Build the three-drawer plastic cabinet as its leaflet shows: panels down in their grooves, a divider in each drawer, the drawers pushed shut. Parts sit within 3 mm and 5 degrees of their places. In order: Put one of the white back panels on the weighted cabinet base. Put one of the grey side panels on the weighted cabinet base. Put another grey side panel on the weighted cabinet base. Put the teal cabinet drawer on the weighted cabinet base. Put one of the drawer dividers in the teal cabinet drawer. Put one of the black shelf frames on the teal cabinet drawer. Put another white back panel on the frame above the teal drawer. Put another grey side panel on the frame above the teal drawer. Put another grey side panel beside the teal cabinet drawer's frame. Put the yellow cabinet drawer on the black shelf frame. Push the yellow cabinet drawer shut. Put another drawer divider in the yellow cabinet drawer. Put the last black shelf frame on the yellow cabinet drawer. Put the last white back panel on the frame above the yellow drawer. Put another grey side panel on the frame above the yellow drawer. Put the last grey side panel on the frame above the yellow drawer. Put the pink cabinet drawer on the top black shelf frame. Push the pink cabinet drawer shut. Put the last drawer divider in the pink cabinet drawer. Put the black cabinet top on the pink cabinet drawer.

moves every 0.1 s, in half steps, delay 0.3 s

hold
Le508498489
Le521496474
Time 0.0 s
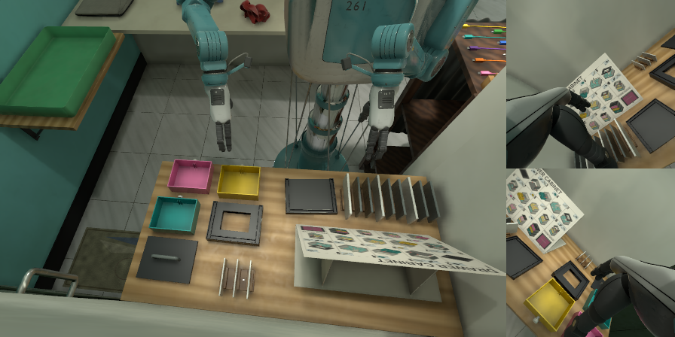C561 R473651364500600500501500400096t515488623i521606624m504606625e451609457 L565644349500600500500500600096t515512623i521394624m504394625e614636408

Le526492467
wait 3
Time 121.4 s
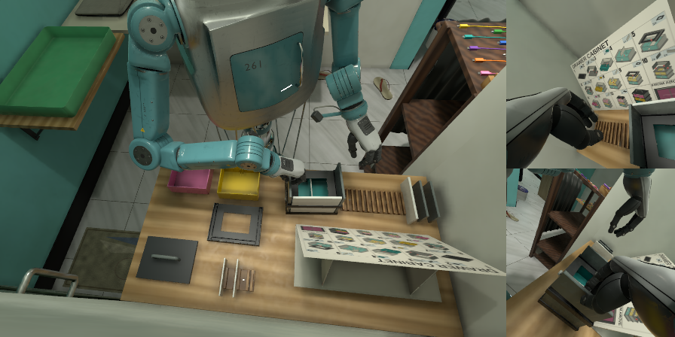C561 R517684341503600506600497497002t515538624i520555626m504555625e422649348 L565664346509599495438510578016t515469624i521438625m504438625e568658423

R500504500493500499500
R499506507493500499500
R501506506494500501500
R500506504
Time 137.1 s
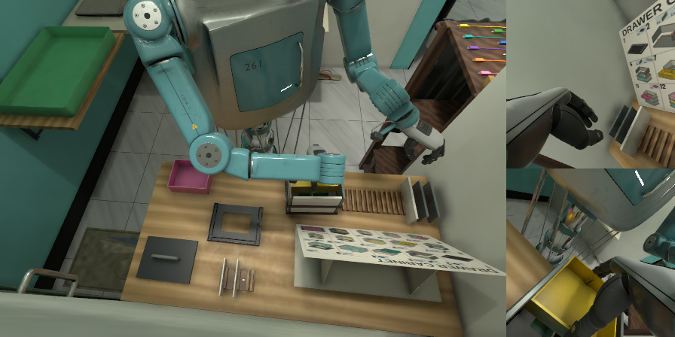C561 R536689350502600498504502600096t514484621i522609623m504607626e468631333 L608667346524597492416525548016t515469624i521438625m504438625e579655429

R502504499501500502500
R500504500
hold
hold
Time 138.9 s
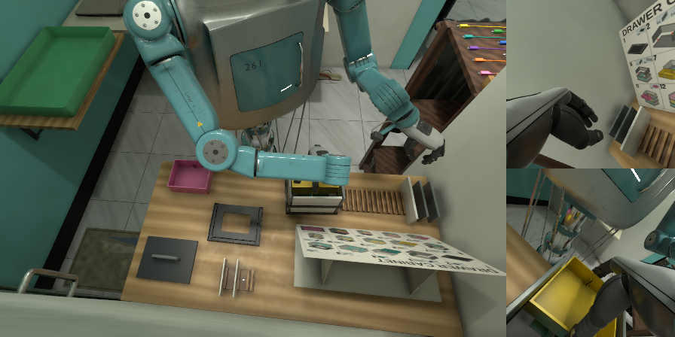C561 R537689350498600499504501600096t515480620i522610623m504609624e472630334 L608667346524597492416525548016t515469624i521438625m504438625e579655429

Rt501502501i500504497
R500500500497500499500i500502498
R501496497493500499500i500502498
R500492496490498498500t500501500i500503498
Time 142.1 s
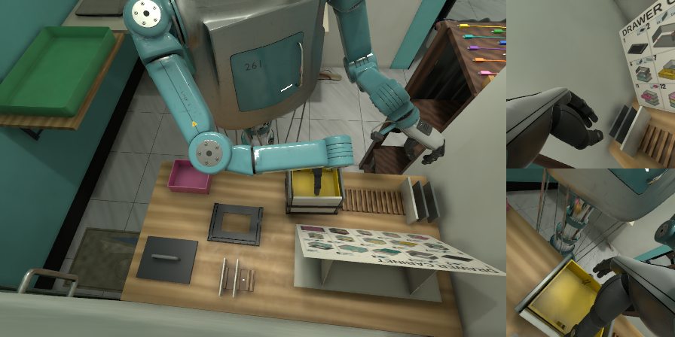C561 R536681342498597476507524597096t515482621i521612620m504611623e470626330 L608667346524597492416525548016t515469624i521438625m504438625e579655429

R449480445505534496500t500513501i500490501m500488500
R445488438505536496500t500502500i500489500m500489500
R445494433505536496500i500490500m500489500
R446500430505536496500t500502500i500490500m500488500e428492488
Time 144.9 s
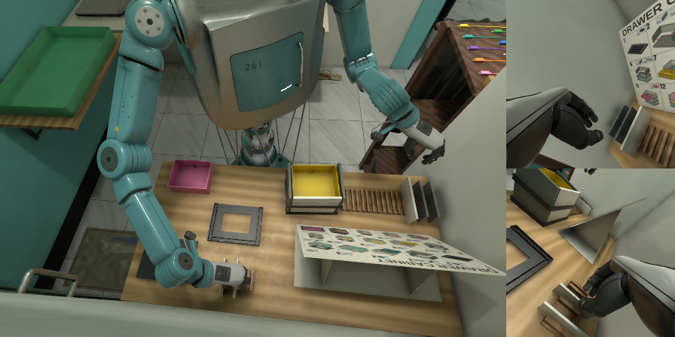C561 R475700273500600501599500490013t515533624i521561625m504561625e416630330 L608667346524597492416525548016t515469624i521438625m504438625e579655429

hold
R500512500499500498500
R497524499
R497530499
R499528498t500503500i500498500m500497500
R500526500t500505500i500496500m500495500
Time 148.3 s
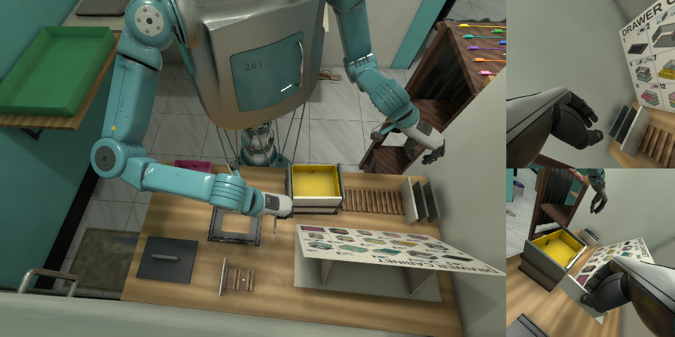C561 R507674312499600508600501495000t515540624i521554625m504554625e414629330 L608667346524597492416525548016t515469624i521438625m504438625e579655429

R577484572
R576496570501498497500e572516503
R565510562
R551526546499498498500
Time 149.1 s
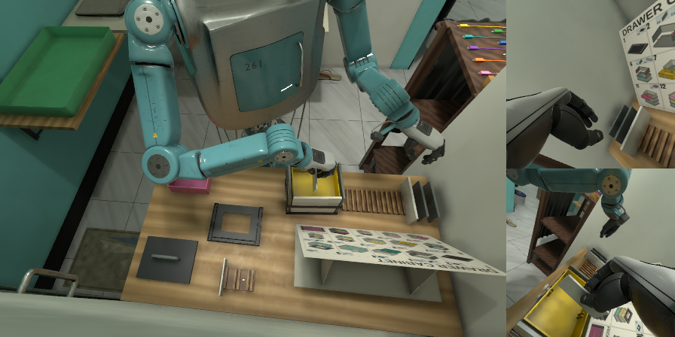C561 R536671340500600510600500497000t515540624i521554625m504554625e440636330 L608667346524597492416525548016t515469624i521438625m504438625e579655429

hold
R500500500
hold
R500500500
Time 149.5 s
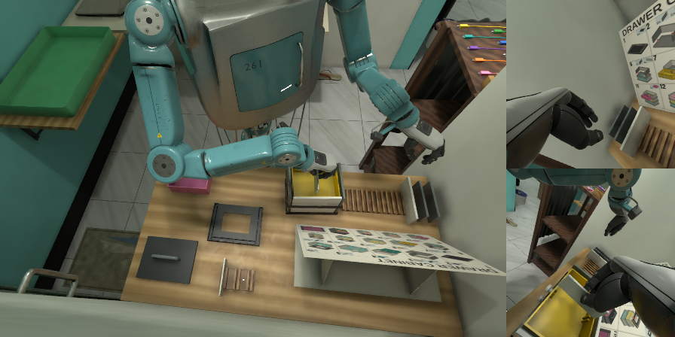C561 R537676341500600510600500497000t515540624i521554625m504554625e442638332 L608667346524597492416525548016t515469624i521438625m504438625e579655429

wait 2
R500502500498498496500
R500508500497496490500
R498512501499496489500
R498512501
R502510499499500498500
R502506495
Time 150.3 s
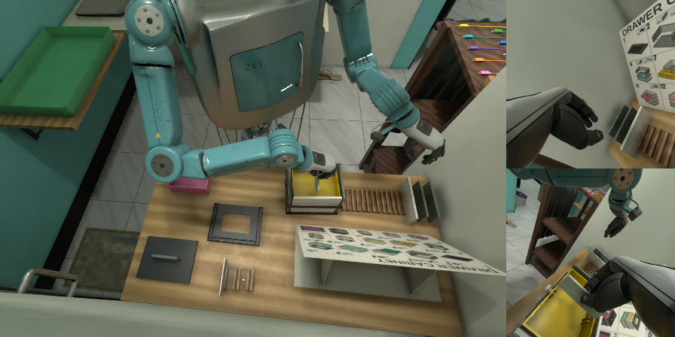C561 R537677341504600509600496499000t515540624i521554625m504554625e440639333 L608667346524597492416525548016t515469624i521438625m504438625e579655429

R500506496497500499500
R500506500491500500500
R498508505487500500500
R500508509487500500500
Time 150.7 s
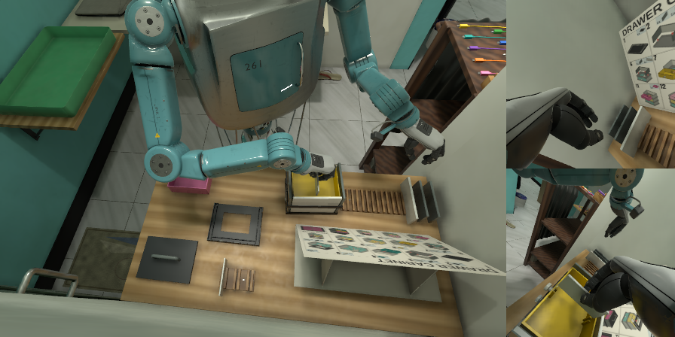C561 R537679340506599508600494499000t515540624i521554625m504554625e439640334 L608667346524597492416525548016t515469624i521438625m504438625e579655429

R501508506491500500500
R501506502
R500506500498500501500
hold
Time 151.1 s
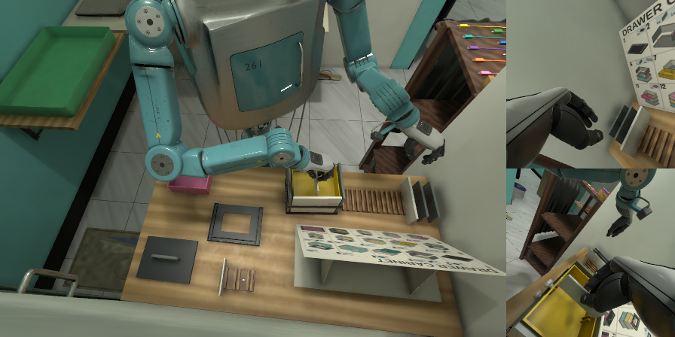C561 R537680341506600500600494500000t515540624i521554625m504554625e439641335 L608667346524597492416525548016t515469624i521438625m504438625e579655429

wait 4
R500502500
R500502500502500499500
R500504500
R499508498
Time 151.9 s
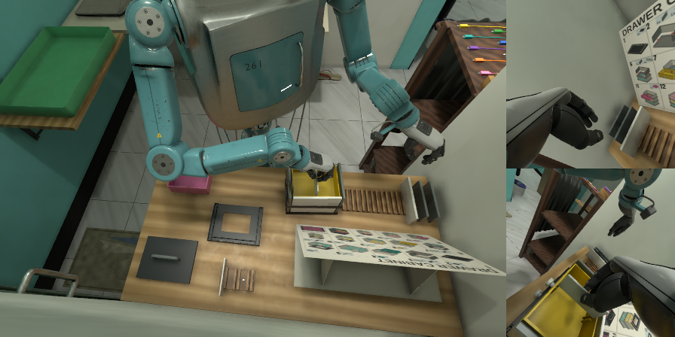C561 R537681341506600499600494500000t515540624i521554625m504554625e439642335 L608667346524597492416525548016t515469624i521438625m504438625e579655429

R500512500
R500512500
R500512500
R500512500
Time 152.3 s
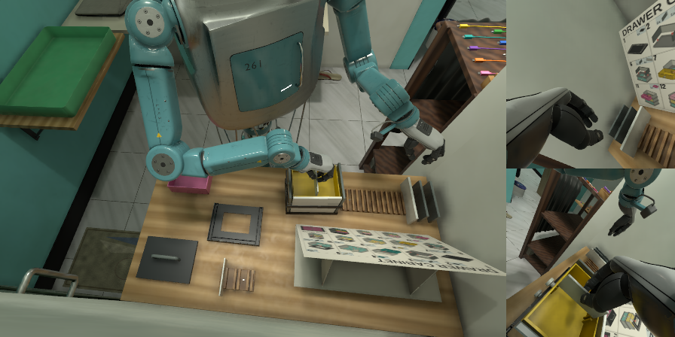C561 R537682341506600500600494500000t515540624i521554625m504554625e439642336 L608667346524597492416525548016t515469624i521438625m504438625e579655429

R500512500
R500512500
R500512500
R500510500
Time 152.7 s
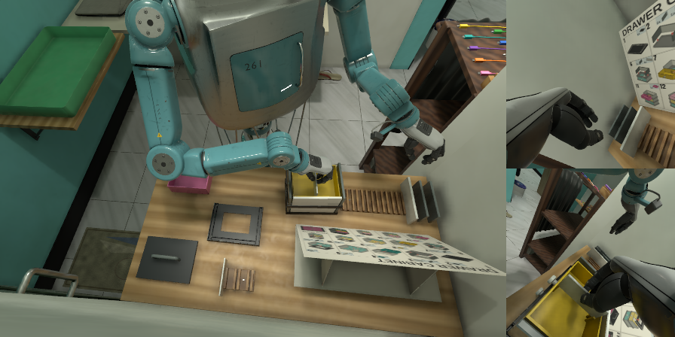C561 R537685341506600499600494500000t515540624i521554625m504554625e438643336 L608667346524597492416525548016t515469624i521438625m504438625e579655429

R500510500
R500512500
R500512500
R499512498
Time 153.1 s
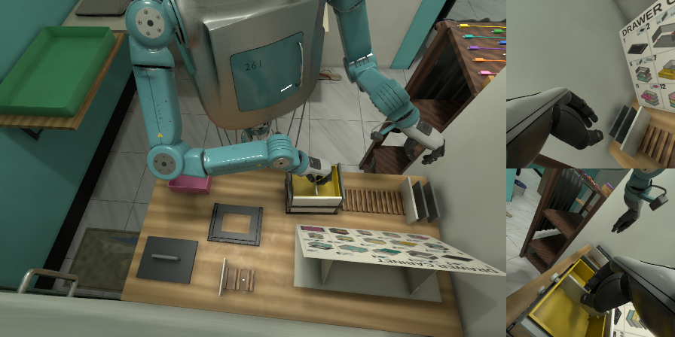C561 R537687341506600499600494500000t515540624i521554625m504554625e438643337 L608667346524597492416525548016t515469624i521438625m504438625e579655429

R499512498
R500508500
hold
Rt501513495i499490496
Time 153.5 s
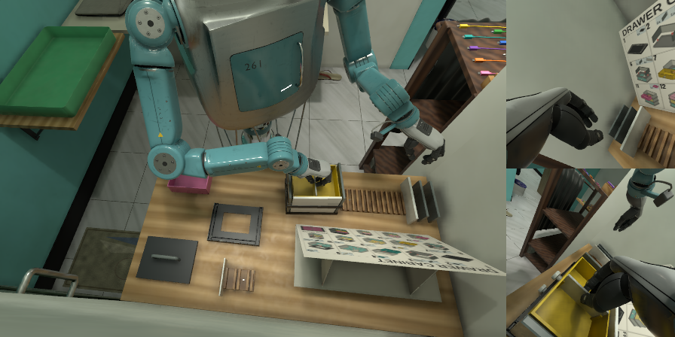C561 R537690341506600499600494500000t515540624i521554625m504554625e438644338 L608667346524597492416525548016t515469624i521438625m504438625e579655429

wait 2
Rt501507498i500494498m500497499
Rt500501500i500499500m500499500
Rt500499500i500501500m500501500
Rt500499500i500502500m500502500
Rt500498500i500502500m500503500
Rt500498500i500503500m500503500
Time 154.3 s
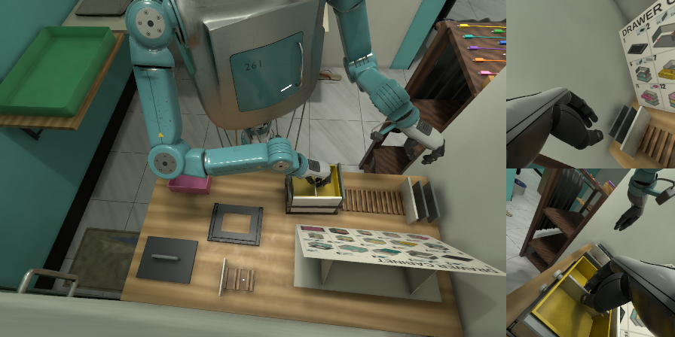C561 R537691341506600499600494500001t515539624i521554626m504554626e438644338 L608667346524597492416525548016t515469624i521438625m504438625e579655429

Rt500495500i500505500m500505500
Rt500496500
hold
hold
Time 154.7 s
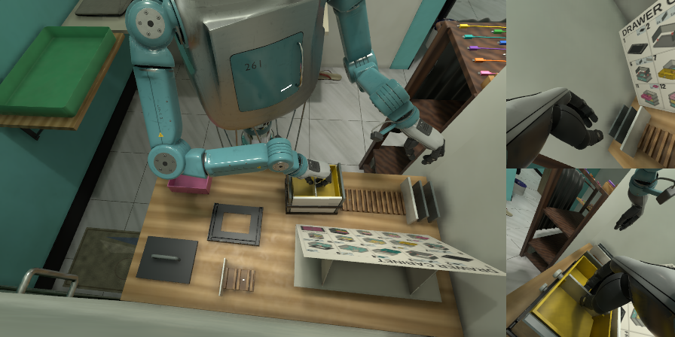C561 R537691341506600499600494500006t515537624i521557626m504557626e438644338 L608667346524597492416525548016t515469624i521438625m504438625e579655429

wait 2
R500488500
R500476500
R500468500
R499466498500498500500t500497500i500502500m500502500
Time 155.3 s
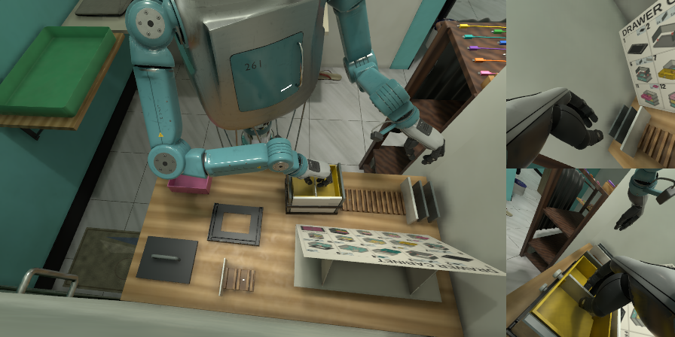C561 R537691341506600499600494500013t515533624i521561626m504561626e438644338 L608667346524597492416525548016t515469624i521438625m504438625e579655429

R493460495501490502500t500492500i500508500m500508500
R481454487501482502500t500487500i500513500m500513500
R465458477500474504500t500483500i500517500m500517500
R449466469501468506500
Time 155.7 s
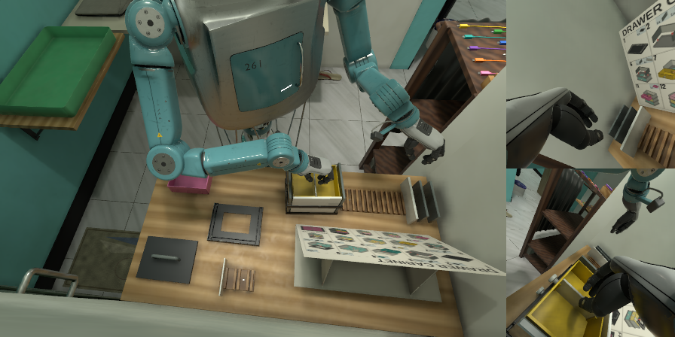C561 R537685341506600499600494500014t515533624i521561626m504561626e438642336 L608667346524597492416525548016t515469624i521438625m504438625e579655429

R440476462502464508500
R432486460500464509500
R428494457499462507500
R425500459501462506500
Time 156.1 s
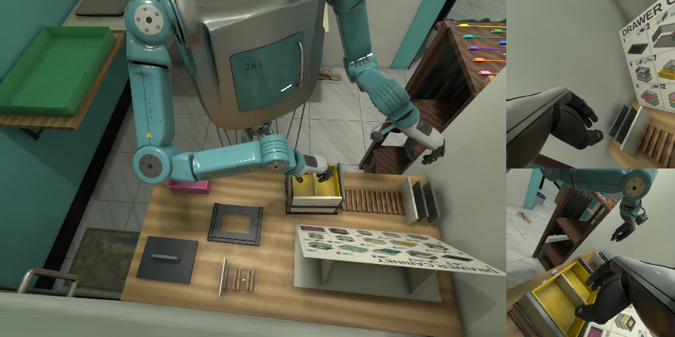C561 R530676336503600500598497518046t515517624i521578626m504578626e434635329 L608667346524597492416525548016t515469624i521438625m504438625e579655429

R422508458501464506500
R420516459500464504500
R417522462501462502500
R417528462501462502500
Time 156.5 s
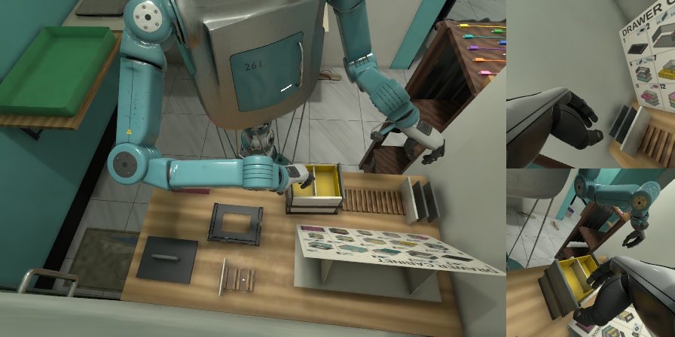C561 R515674328499600500590501544051t515514624i521580626m504580626e425627325 L608667346524597492416525548016t515469624i521438625m504438625e579655429

R420536463501462502500
R425540465500462500500
R432544469500462500500
R439546470500462500500
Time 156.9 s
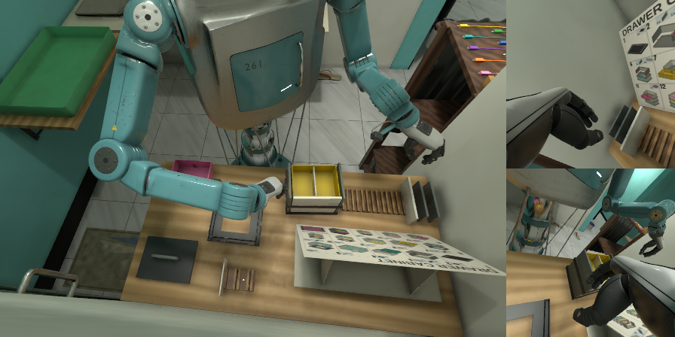C561 R497679320497600500575502566051t515514624i521580626m504580626e417624325 L608667346524597492416525548016t515469624i521438625m504438625e579655429

R448548470499462498500
R457548470499462498500
R462550472499462498500
R465552474499462498500
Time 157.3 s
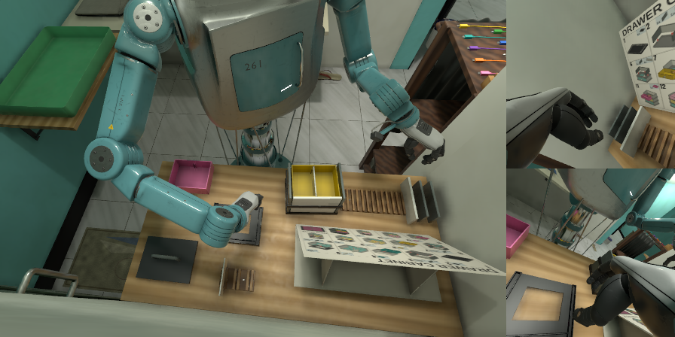C561 R482688313498600500554501584051t515514624i521580626m504580626e415624326 L608667346524597492416525548016t515469624i521438625m504438625e579655429

R472556478500464500500
R480558481500470500500
R489550487498478501500
R495538494498486501500
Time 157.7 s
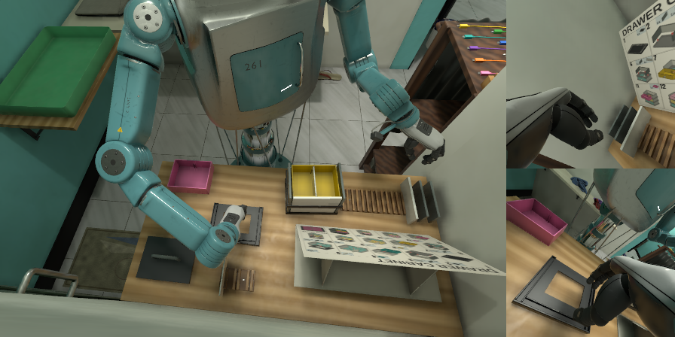C561 R474698307500600500529500596051t515514624i521580626m504580626e421626325 L608667346524597492416525548016t515469624i521438625m504438625e579655429

R499522498
hold
hold
R500500500
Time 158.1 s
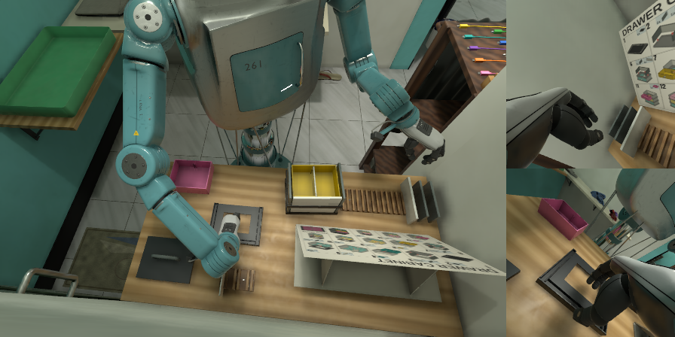C561 R471709304500600500512500599051t515514624i521580626m504580626e430629325 L608667346524597492416525548016t515469624i521438625m504438625e579655429

hold
hold
R500516500
R498530501t500504500i500497500m500497500
R500534500t500506500i500495500m500494500
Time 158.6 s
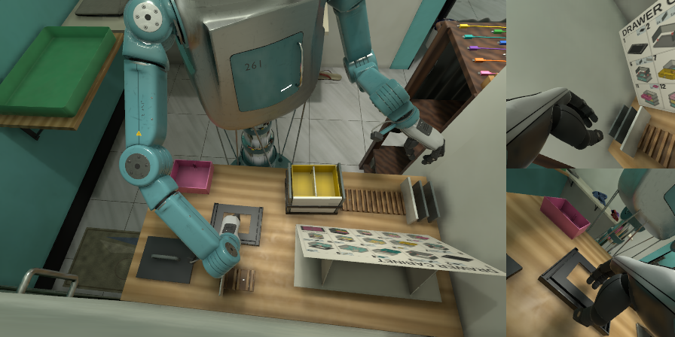C561 R471710304500600500512500599051t515514624i521580626m504580626e431630325 L608667346524597492416525548016t515469624i521438625m504438625e579655429

R500528500i500495500
R500516500t500505500i500495500m500494500
R500506500t500504500i500494500m500494500
Rt500504500i500494500m500494500
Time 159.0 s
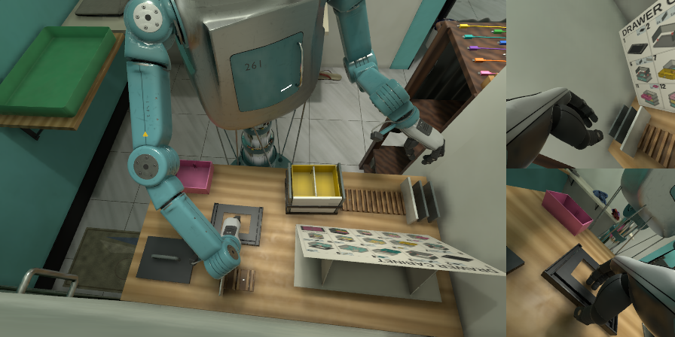C561 R471715304500600500512500599044t515517624i521577626m504576626e435631326 L608667346524597492416525548016t515469624i521438625m504438625e579655429

Rt500504500i500494500m500494500
Rt500499500i500494500m500499500
Rt500502499i500498499m500499499
Rt500506499i500497499m500498499
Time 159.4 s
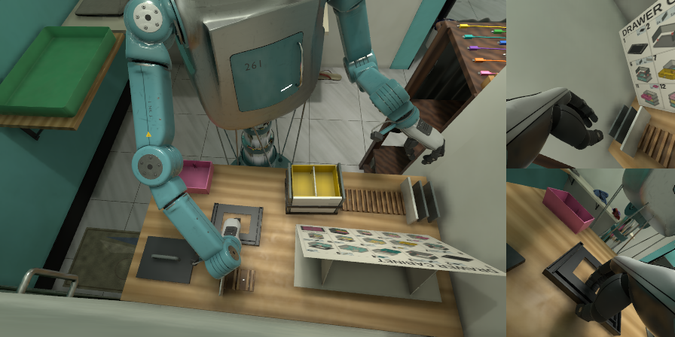C561 R471717304500600500512500599034t515521624i521571626m504570626e437632327 L608667346524597492416525548016t515469624i521438625m504438625e579655429

Rt501512498i500496499m500496499
Rt501512498i500494499m500496499
hold
Rt501511498i500493498m500495498
hold
R500502500
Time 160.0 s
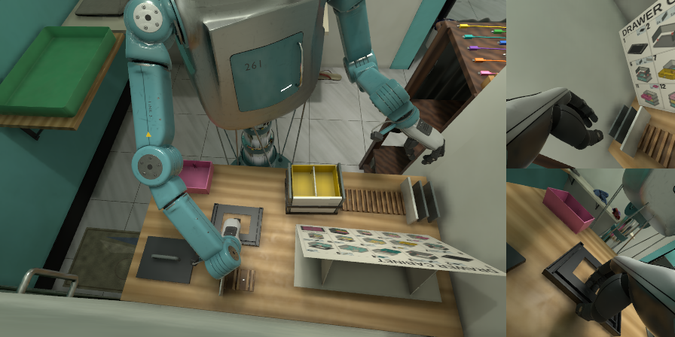C561 R471717304500600500512500599032t515522624i521568625m504569625e437632327 L608667346524597492416525548016t515469624i521438625m504438625e579655429

hold
R500502500
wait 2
R500484500
R500462500e465482488
R503438501e453472485
R507424505
R523414511503498496500
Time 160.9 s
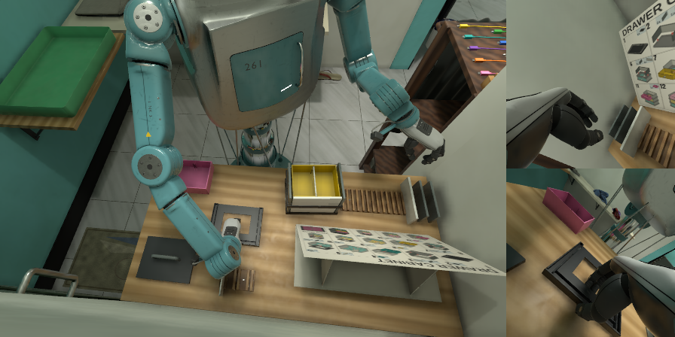C561 R471716304500600500512500599032t515522624i521568625m504568625e436632326 L608667346524597492416525548016t515469624i521438625m504438625e579655429

R538412519503494496500
R552414526503492496500
R560418529505494496500
R567426532505494496500
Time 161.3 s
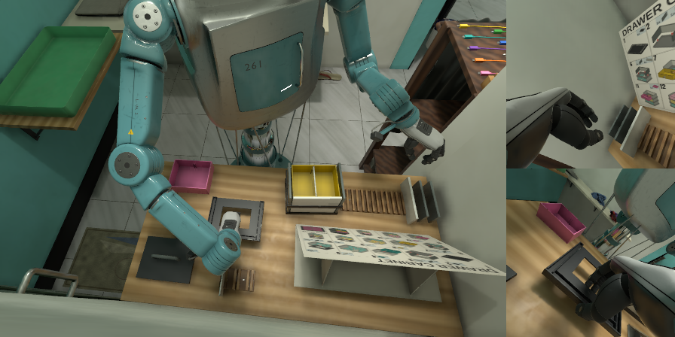C561 R473701305501600500511500599032t515522624i521568625m504568625e426626324 L608667346524597492416525548016t515469624i521438625m504438625e579655429

R569438533501494497500e535484485
R578452533499494498500
R585464534498496501500
R593474535496498502500
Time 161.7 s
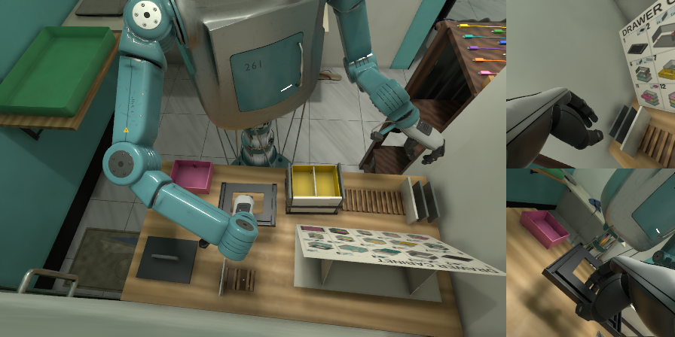C561 R485684311503600501506498600032t515522624i521568625m504568625e428622321 L608667346524597492416525548016t515469624i521438625m504438625e579655429

R598480533495500503500
R600480532497502504500
R599476530
R595476527501500502500
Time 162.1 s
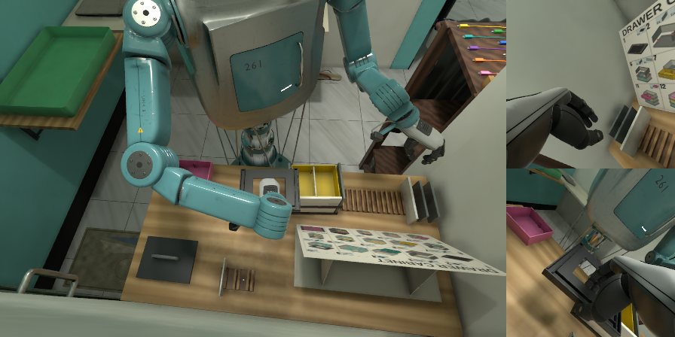C561 R503675318503600499503501600032t515522624i521568625m504568625e440621319 L608667346524597492416525548016t515469624i521438625m504438625e579655429

R587480524503500501500
R572492521e573480518
R554504516
R531518509500500500500
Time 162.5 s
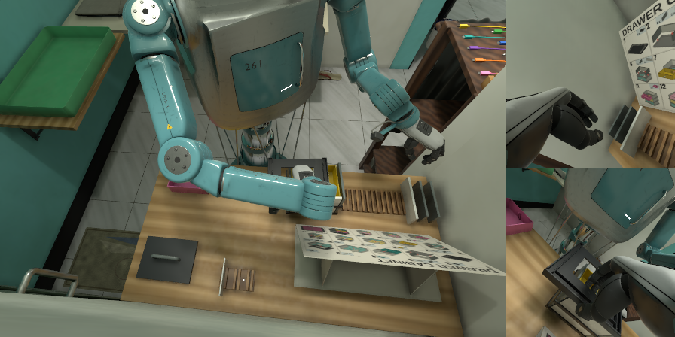C561 R524671324500600498503502600032t515522624i521568625m504568625e460619321 L608667346524597492416525548016t515469624i521438625m504438625e579655429

R515522504
R505516502
hold
R500502500
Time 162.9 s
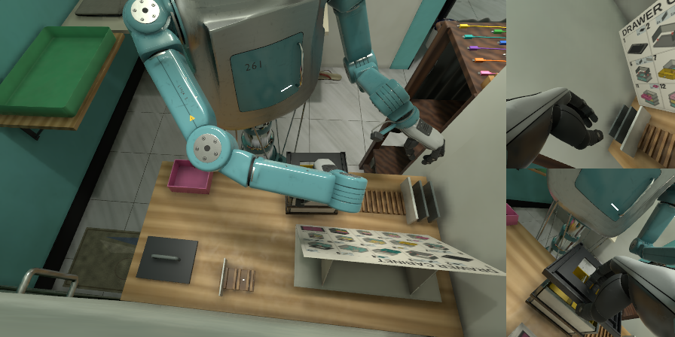C561 R536671328500600500504500600032t515522624i521568625m504568625e473616326 L608667346524597492416525548016t515469624i521438625m504438625e579655429

hold
hold
hold
R500502500
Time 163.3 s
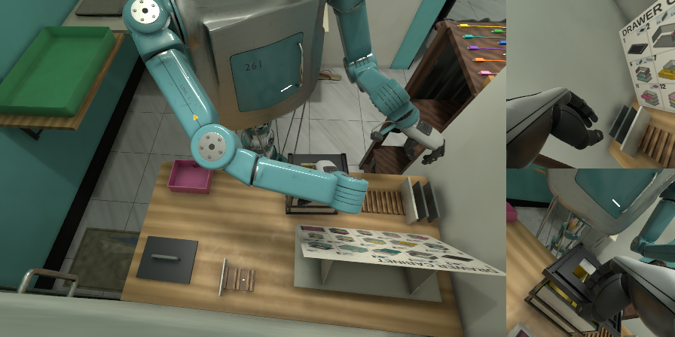C561 R537673328500600499504501600032t515522624i521568625m504568625e474617326 L608667346524597492416525548016t515469624i521438625m504438625e579655429

R500506500
R500510500
R500512500
R500512500
R498512501
